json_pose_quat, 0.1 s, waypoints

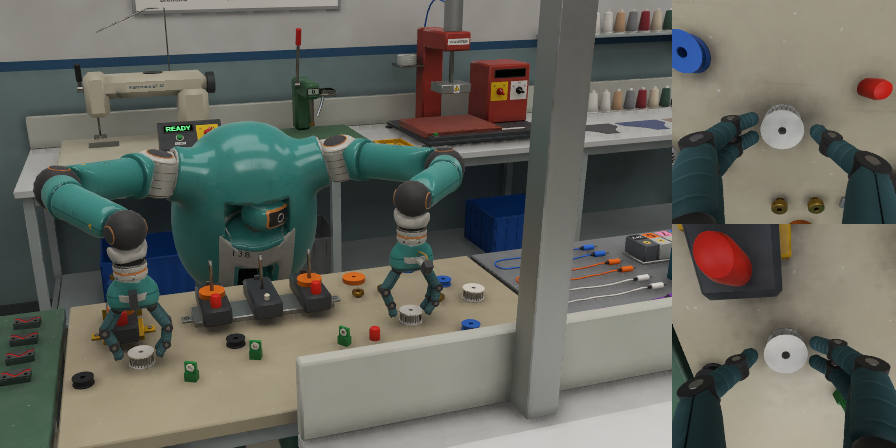R 607 -319 31, 0 0 -100, 1 100 0, 56, tips 0 -38 146, 12 36 146, -12 36 146. L 604 224 32, 1 0 -100, 0 -100 0, 56, tips 0 38 145, 12 -36 146, -12 -36 147. Base. Camera 1866 -319 688, -90 28 -33, 30 96 -1
{"right": {"position": [0.607, -0.319, 0.031], "rotation": [0.000, -0.005, -1.000, -0.001], "gripper": 0.056, "thumb": [0.000, -0.038, 0.146], "index": [0.012, 0.036, 0.146], "middle": [-0.012, 0.036, 0.146]}, "left": {"position": [0.604, 0.224, 0.032], "rotation": [0.000, 1.000, 0.000, 0.003], "gripper": 0.056, "thumb": [0.000, 0.038, 0.145], "index": [0.012, -0.036, 0.146], "middle": [-0.012, -0.036, 0.147]}, "base": [0.000, 0.000, 0.000]}

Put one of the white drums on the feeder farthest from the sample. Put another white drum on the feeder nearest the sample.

{"right": {"position": [0.607, -0.319, 0.026], "rotation": [-0.001, -0.005, -1.000, -0.002], "gripper": 0.047, "thumb": [0.000, -0.029, 0.146], "index": [0.012, 0.028, 0.146], "middle": [-0.012, 0.028, 0.146]}, "left": {"position": [0.604, 0.224, 0.026], "rotation": [-0.005, 1.000, 0.000, 0.004], "gripper": 0.047, "thumb": [0.000, 0.030, 0.145], "index": [0.012, -0.028, 0.146], "middle": [-0.012, -0.028, 0.147]}, "base": [0.000, 0.001, 0.000]}
